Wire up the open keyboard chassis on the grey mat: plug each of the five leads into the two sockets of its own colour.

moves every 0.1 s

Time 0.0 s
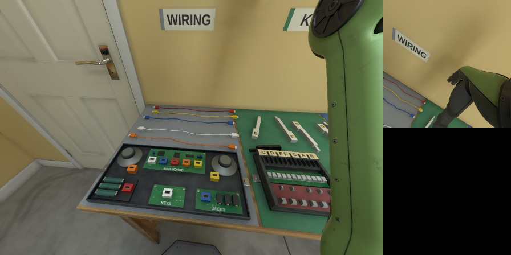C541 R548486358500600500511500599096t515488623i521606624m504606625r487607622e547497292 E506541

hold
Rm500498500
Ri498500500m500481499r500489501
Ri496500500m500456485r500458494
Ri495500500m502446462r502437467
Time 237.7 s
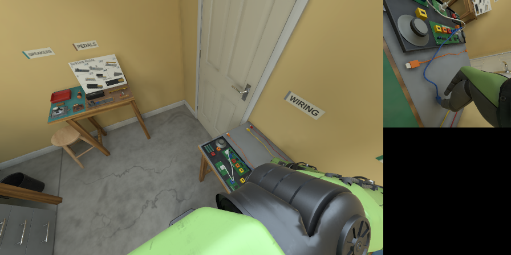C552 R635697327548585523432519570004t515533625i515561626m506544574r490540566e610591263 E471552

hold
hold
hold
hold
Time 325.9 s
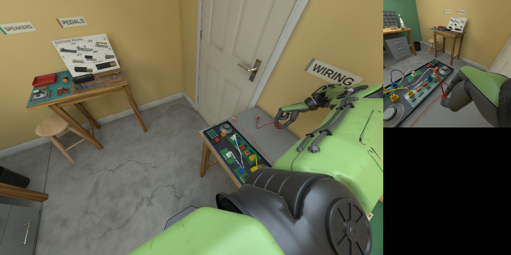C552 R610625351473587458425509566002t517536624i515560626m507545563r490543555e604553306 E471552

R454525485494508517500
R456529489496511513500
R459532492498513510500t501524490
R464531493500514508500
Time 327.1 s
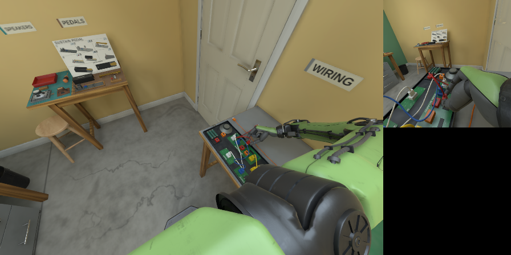C552 R581649345442575468448496585003t513534624i515560626m507545562r490543555e611565292 E471552

Rt502512496m500500501
hold
R499500499499501501500
R497502498497505502500
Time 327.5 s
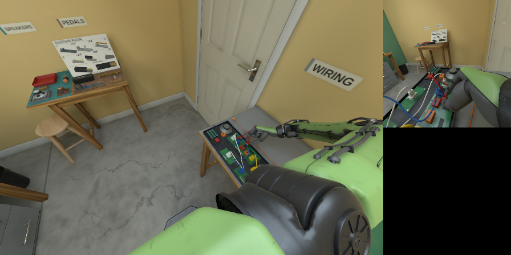C552 R581649345442575468448496586003t513534624i515560626m507545563r490543555e611565291 E471552

R496503497495506503500
R494502496
R492501497498500502500
R492501497
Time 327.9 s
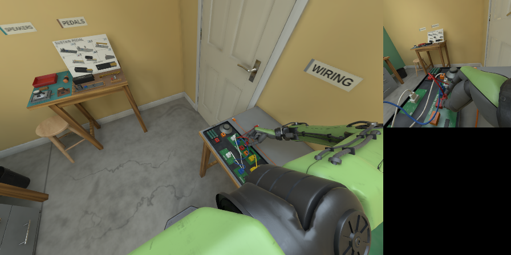C552 R578650343438571468453499588003t513534624i515560626m507545563r490543555e612566290 E471552

R492501496499499501500
R492500496499498501500t503512496
R493500496
R495500497500499501500
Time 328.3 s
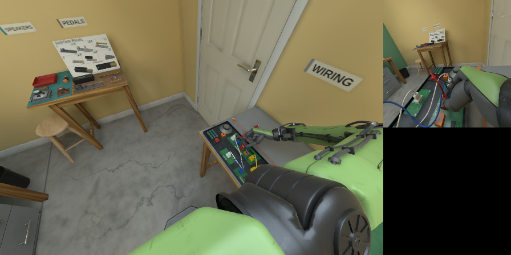C552 R575650342437570466451499587003t514534624i515560626m507545563r490543555e612566290 E471552

R496500498500499501500
hold
hold
hold
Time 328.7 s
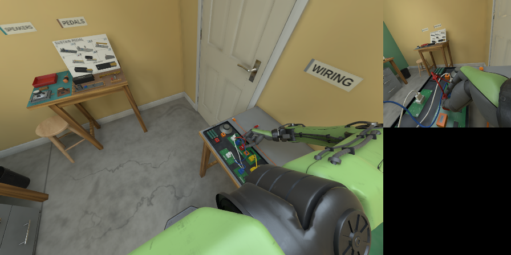C552 R574650341437570465451499587003t514534624i515560626m507545563r490543555e612566290 E471552

hold
hold
hold
hold
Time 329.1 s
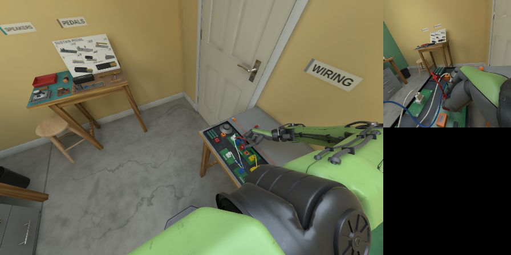C552 R574650341437570465451499587003t514534624i515560626m507545563r490543555e612566290 E471552

hold
hold
hold
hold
